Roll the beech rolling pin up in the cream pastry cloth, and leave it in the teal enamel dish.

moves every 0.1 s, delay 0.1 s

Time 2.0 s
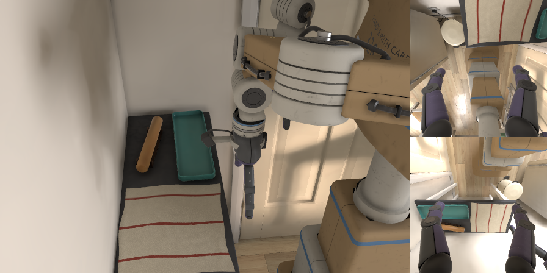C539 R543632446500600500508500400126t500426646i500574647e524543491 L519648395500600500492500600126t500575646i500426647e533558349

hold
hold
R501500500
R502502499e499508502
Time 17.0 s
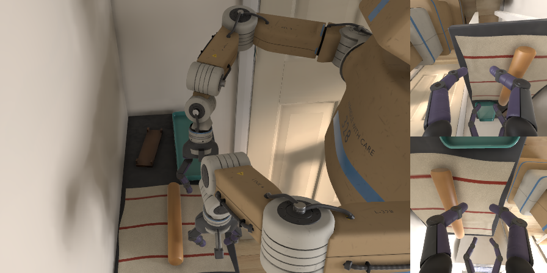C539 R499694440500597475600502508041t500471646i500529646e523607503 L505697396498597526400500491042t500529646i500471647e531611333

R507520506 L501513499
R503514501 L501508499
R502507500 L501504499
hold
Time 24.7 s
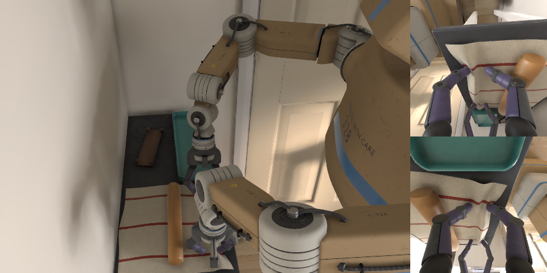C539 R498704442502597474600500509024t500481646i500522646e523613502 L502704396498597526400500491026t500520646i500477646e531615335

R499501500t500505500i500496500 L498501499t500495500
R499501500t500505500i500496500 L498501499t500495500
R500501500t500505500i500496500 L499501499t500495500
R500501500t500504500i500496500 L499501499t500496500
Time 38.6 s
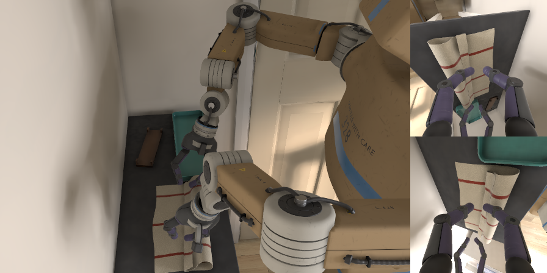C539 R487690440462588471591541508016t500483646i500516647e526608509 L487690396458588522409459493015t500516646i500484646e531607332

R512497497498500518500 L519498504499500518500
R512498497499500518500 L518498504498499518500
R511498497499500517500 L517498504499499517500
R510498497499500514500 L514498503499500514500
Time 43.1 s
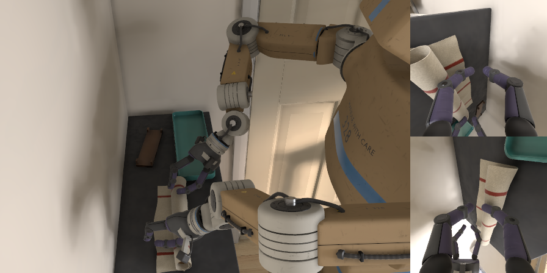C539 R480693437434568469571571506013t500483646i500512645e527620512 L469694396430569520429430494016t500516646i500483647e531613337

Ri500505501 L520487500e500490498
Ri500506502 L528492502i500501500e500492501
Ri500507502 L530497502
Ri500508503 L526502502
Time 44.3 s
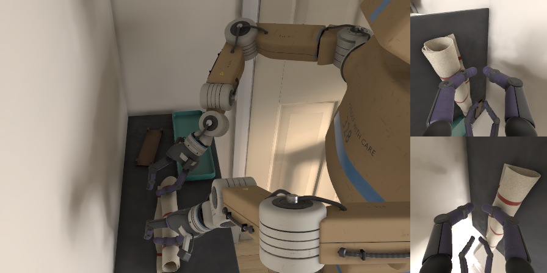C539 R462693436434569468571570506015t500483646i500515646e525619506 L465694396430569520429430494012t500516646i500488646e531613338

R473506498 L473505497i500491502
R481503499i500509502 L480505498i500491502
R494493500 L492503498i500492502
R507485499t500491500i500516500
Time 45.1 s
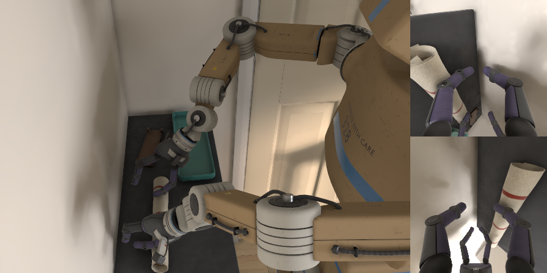C539 R461688433440574471576565507055t500466646i500538647e523614501 L456695395430569520429430494017t500516646i500483647e531616341

R512496481507503484500
R513497482507503484500 Li500495501
R513497482506503485500i500499500
R513497481506503484500 Li500496500
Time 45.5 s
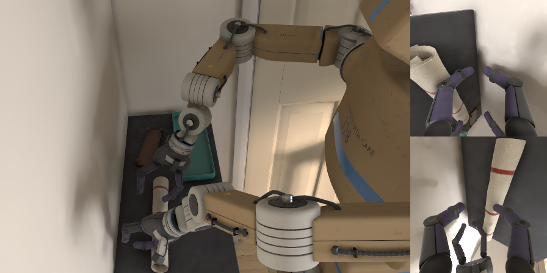C539 R467688425458588481589545508054t500465646i500536647e520610485 L456695395430569520429430494017t500516646i500483647e531616341

R513497481507503484500
R512498484506503486500 Li500497500
R509498488505502489500
R507498492503501492500
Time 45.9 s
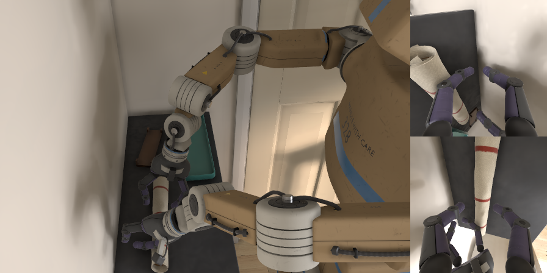C539 R472688418477597490597524508054t500465646i500535647e521608465 L456695395430569520429430494016t500516646i500484647e531616341

R504498496
hold
R502499501
hold
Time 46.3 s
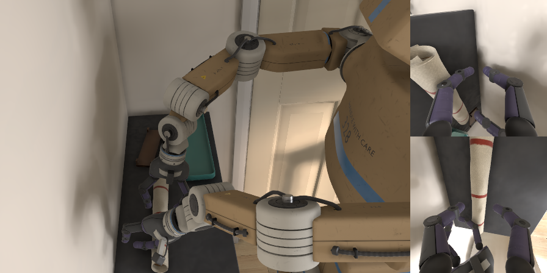C539 R473688417480598491598520508054t500465646i500535647e522607462 L456695395430569520429430494016t500516646i500484647e531616341

hold
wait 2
R502499502
Li500497500
R502499502
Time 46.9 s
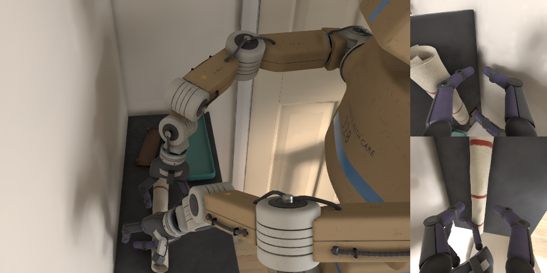C539 R473688418480598491598521508054t500465646i500535647e522608462 L456695395430569520429430494016t500516646i500484647e531616341

hold
Li500496501
Ri500499500
R500506501
R497516501501500500500
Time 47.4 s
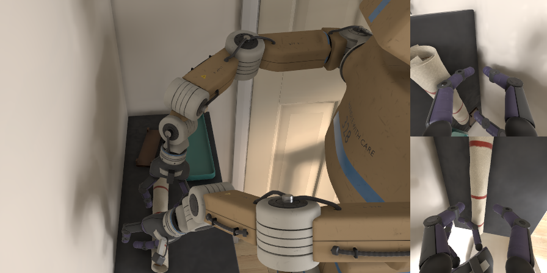C539 R473688418480598491598521508054t500465646i500535647e522608462 L456695395430569520429430494016t500516646i500484647e531616341

R496523501
R496524499
R497520499 L502496499
R499515499t500502500i500497500 L502487499
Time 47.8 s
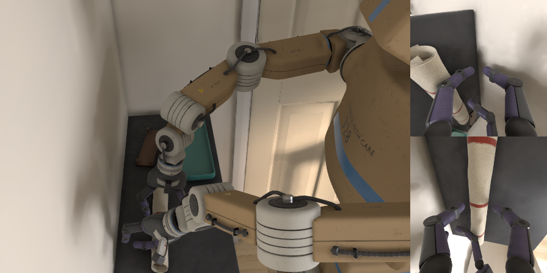C539 R470699418481598492598520508053t500465646i500535647e524615456 L456695395430569520429430494016t500516646i500484647e531615340

R500508500t500512500i500488500 L507480494500500500500e500484493
Rt500512500i500488500 L516477486500500498500i500501500
Rt500512500i500487500 L524479478500500497500i500503499
Rt500505499i500493498 L529482473500500495500
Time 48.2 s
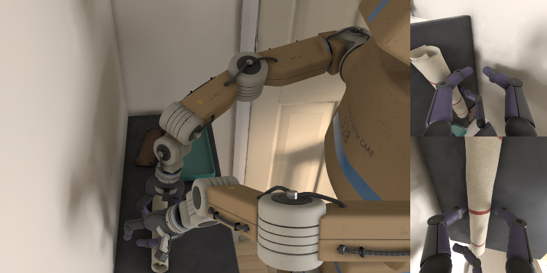C539 R469702418480598492598520508035t500474646i500526647e524617455 L461687390431570520428431494018t500516646i500481647e531606332

Rt500516494i500476491 L531484471500500494500i500502500
Rt500526489i500463483 L532484470500500494500i500501500
R503499501t500529487i500459480 L531484471500500494500
Rt500528488 L532484470500500494500e515481468
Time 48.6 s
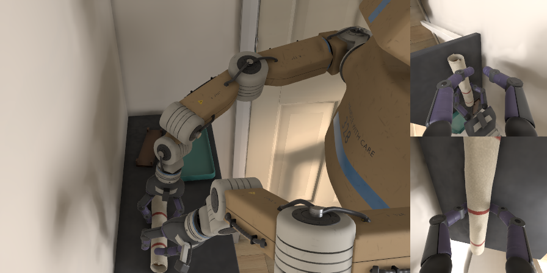C539 R469702417480598492598520508033t500476646i500526647e524617455 L475681378437575520423437494016t500516646i500484647e536598317

L528487475500500495500e514484474
L522490480500500495500
L514493488
hold
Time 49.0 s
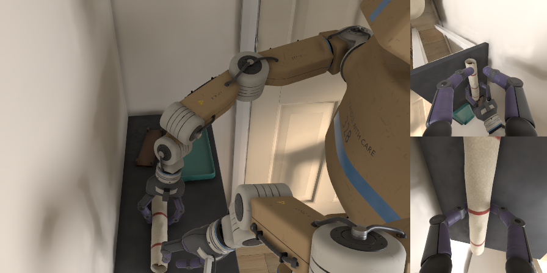C539 R469702417480598492598520508033t500476646i500526647e525617455 L485676367442579521419442493016t500516646i500484647e542593307

hold
hold
hold
hold
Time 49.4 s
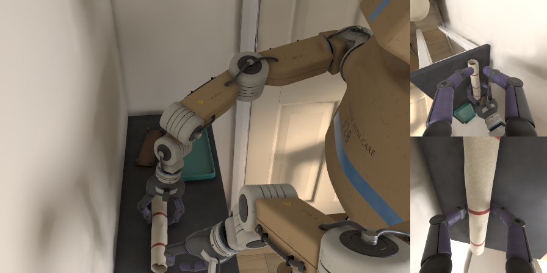C539 R469702417480598492598520508033t500476646i500526647e525617455 L486676367443579521418443493016t500516646i500484647e542592307

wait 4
R504490502
R506480502
R508469504 L501498502
R510463509
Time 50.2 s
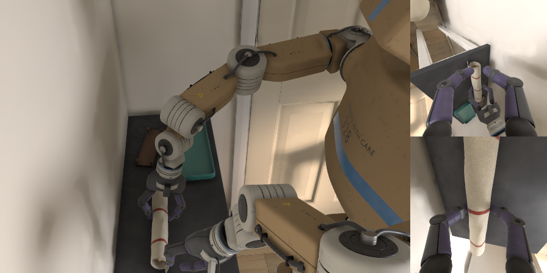C539 R471695418480598492598521508033t500476646i500526647e523612459 L486676367443579521418443493016t500516646i500484647e542592307

R510467523500499498500
R509478538500499496500e496479536
R508489547500499494500e497484538
R507496550500499493500e499492535
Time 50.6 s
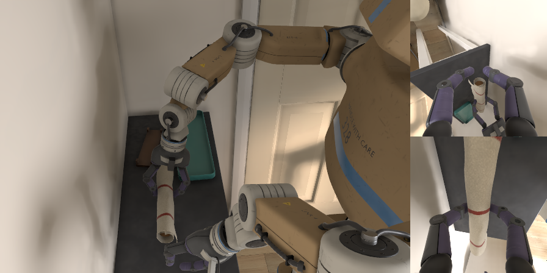C539 R474685432484598492598516509033t500476646i500526647e520603476 L486676367443579521418443493016t500516646i500484647e542592307

R506498550500499494500e501496534
R507499551501499494500e502497533
R507499551501499494500e504494528
R506498550501499494500
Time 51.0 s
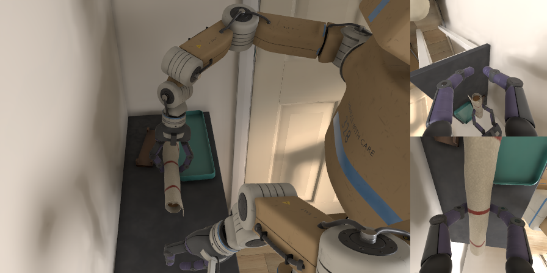C539 R476685454493599492599508511033t500476646i500526647e522600492 L486676367442579521418442493016t500516646i500484647e542592307

R506499549501499494500
R506498548501500495500
R507499550501500494500
R506498549501499494500
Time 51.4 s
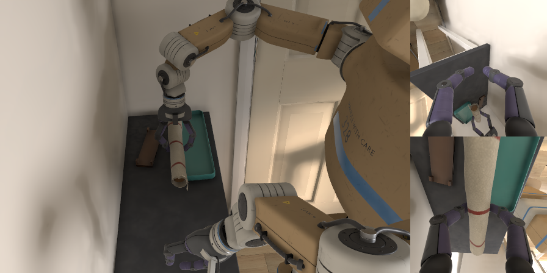C539 R478686476502600493599499512033t500476646i500526647e524600503 L486676368443579521418443493016t500516646i500484647e542592307

R506498549501499495500
R506498547501499495500
R506498538501499496500
R505498526501500497500
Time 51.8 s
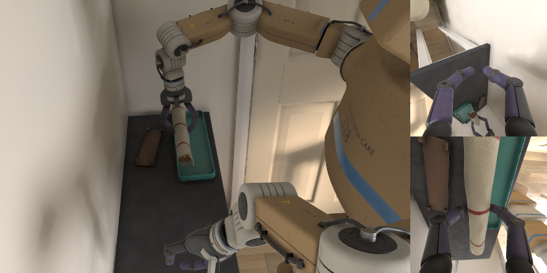C539 R480686496510599494599491513033t500476646i500526647e526600507 L486676368443579521418443493016t500516646i500484647e542592307

R503498513
R502498503
hold
hold
hold
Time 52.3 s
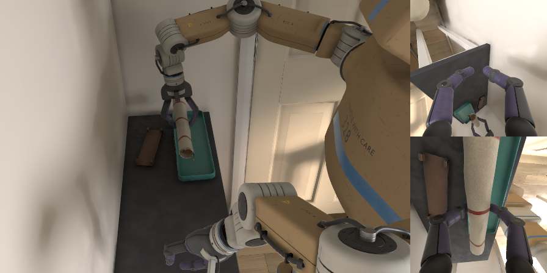C539 R480686500511599494599490513033t500476646i500526647e525600506 L486676368443579521418443493016t500516646i500484647e542592307

R503498499
R503498498
R503498498
R503498498
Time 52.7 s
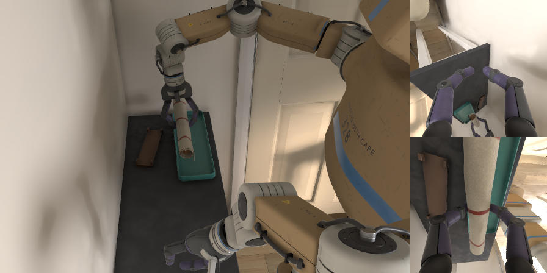C539 R480686500511599494599490513033t500476646i500526647e526600506 L486676368443579521418443493016t500516646i500484647e542592307

hold
hold
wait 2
R503506499
R504515499500499500500
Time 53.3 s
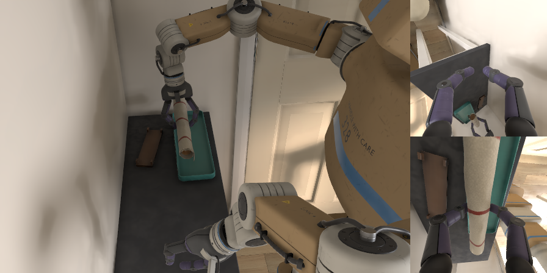C539 R481687499511599494599490513033t500476646i500526647e526601507 L486676368443579521418443493016t500516646i500484647e542592307

R506518499
R510518499
R513515500
R515513501
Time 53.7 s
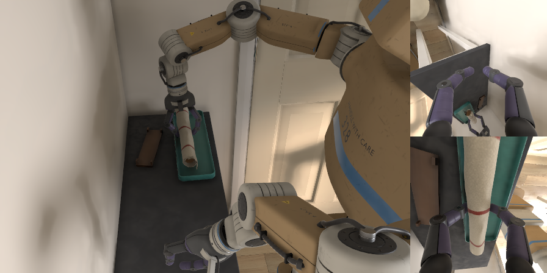C539 R484696499511599495599490514033t500476646i500526647e527605510 L486676368443579521418443493016t500516646i500484647e542592307

R514511501499500500500
R512509500
R507506500
R504503500
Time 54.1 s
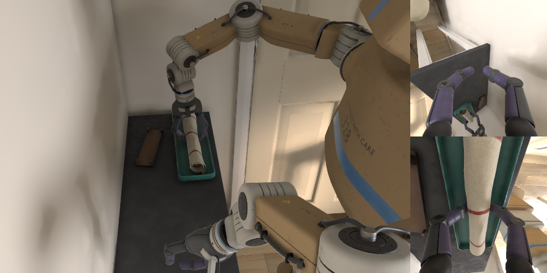C539 R488701500511599494598490514033t500476646i500526647e529608515 L486676368443579521418443493016t500516646i500484647e542592307

hold
R502498499
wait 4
R502499499t500527489i500460481
Rt500518493i500471488
Rt500502498i500491497
Rt500492500i500505499
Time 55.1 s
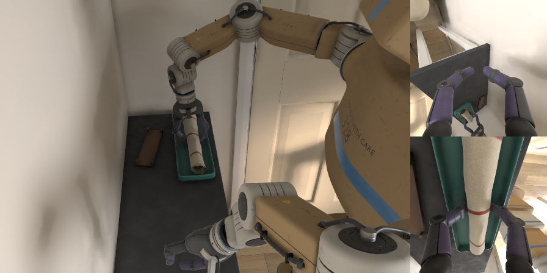C539 R488701500511599494599490514034t500476646i500526647e529608515 L486676368443579521418443493016t500516646i500484647e542592307

Rt500491501i500507500
Rt500492500i500509500
Rt500497500i500505500
Ri500501500
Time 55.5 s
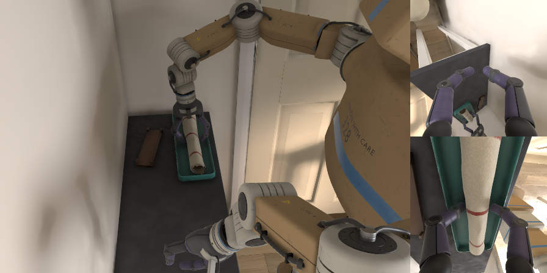C539 R488701500511599494598490514048t500467646i500531646e529608515 L486676368443579521418443493016t500516646i500484647e542592307

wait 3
R502497500
R501495500
R501490499
R501483498
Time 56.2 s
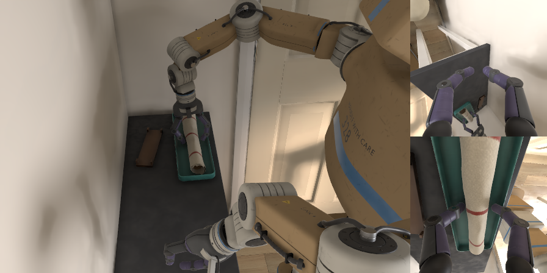C539 R488700500511599494599490514049t500467646i500533646e529607515 L486676368443579521418443493016t500516646i500484647e542592307

R501475498
R502468496
R506465488e501478495
R510464480e502474494
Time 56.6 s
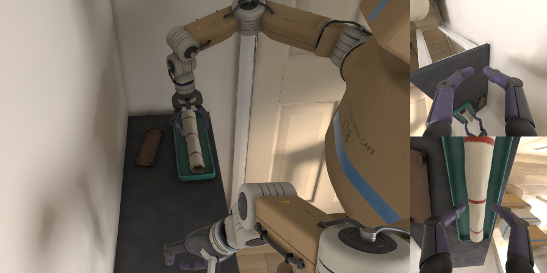C539 R488689499511599494599490514049t500467646i500532646e530599516 L486676368443579521418443493016t500516646i500484647e542592307

R513464474e503471492
R514468474e503474491
R512473478500500499500
R509481484
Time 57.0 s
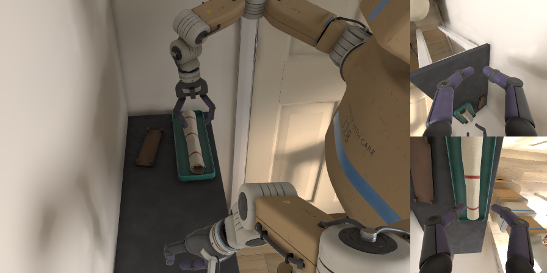C539 R493675488510599494599490514049t500467646i500532646e533588515 L486676368443579521418443493016t500516646i500484647e542592307

R505491492
hold
R502499500
hold
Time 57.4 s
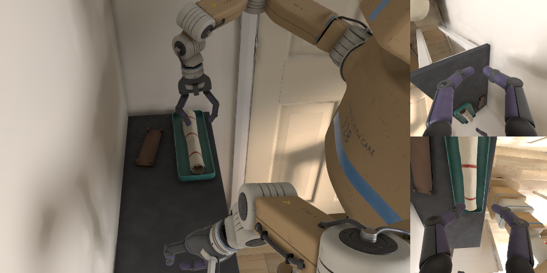C539 R494671485511599494598490514049t500467646i500532646e533587514 L486676368443579521418443493016t500516646i500484647e542592307

hold
hold
hold
hold
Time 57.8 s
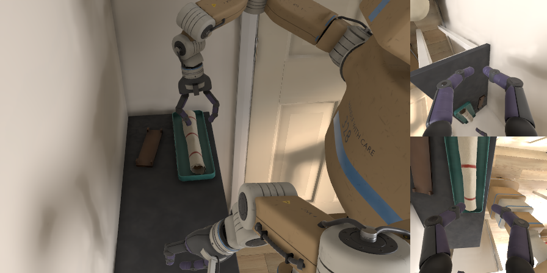C539 R494671485511599494598490514049t500467646i500532646e533587514 L486676368443579521418443493016t500516646i500484647e542592307

hold
hold
hold
hold
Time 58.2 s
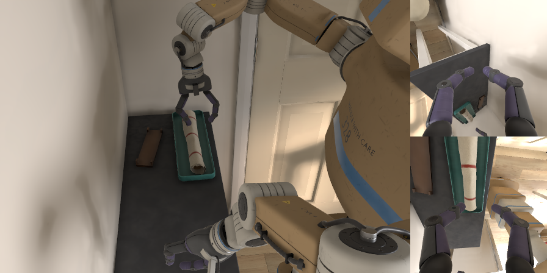C539 R494671485511599494598489514049t500467646i500532646e533587514 L486676368443579521418443493016t500516646i500484647e542592307

done
